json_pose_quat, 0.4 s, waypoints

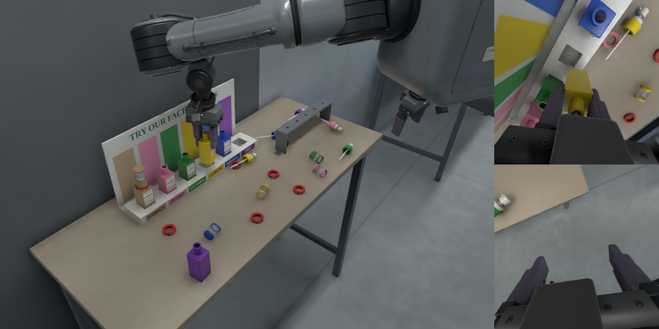R 300 -238 933, 19 -6 -98, 25 -96 11, 94. L 430 399 954, 0 0 -100, -65 -76 0, 37. Base. Camera -517 669 1611, 73 -31 -60, -39 -92 0
{"right": {"position": [0.300, -0.238, 0.933], "rotation": [0.043, 0.986, 0.133, 0.091], "gripper": 0.094}, "left": {"position": [0.430, 0.399, 0.954], "rotation": [0.000, 0.937, -0.349, 0.002], "gripper": 0.037}, "base": [0.000, 0.000, 0.000]}

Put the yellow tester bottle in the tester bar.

{"right": {"position": [0.299, -0.238, 0.933]}, "left": {"position": [0.464, 0.397, 0.936], "rotation": [0.002, 0.855, -0.518, 0.002], "gripper": 0.024}}
